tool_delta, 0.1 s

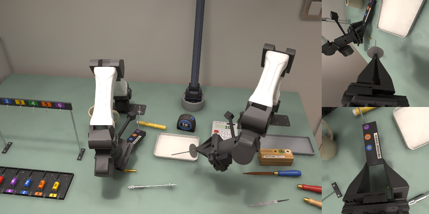R -124 852 805, 19 86 47, 92 1 -39, 40. L 122 765 713, -80 58 15, 57 81 -11, 2. Camera 891, 0 64 77, 100 0 0

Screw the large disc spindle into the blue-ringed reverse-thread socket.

R507501493501497500489 L500500500500500500498
